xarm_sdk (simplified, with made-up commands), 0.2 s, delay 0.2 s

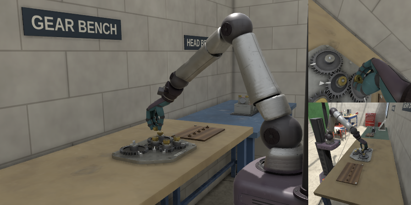R 612 -111 947, 0 0 -100, 100 7 0, 20, tips 15 29 125, 21 64 125, 3 63 126, -12 57 122, -27 60 109. Base. Camera -191 924 1241, 61 -78 -14, -79 -61 -3
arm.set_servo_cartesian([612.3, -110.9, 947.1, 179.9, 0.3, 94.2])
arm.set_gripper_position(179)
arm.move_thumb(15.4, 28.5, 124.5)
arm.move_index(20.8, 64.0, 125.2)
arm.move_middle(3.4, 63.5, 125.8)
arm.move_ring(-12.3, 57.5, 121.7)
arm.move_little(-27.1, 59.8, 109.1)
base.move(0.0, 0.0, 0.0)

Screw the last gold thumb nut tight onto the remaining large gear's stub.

arm.set_servo_cartesian([628.9, -4.7, 952.7, 179.7, 0.0, 105.4])
arm.set_gripper_position(47)
arm.move_thumb(15.6, 40.6, 121.4)
arm.move_index(20.9, 57.7, 123.6)
arm.move_middle(4.0, 57.4, 123.7)
arm.move_ring(-12.3, 57.4, 121.7)
base.move(0.1, 0.0, 0.0)
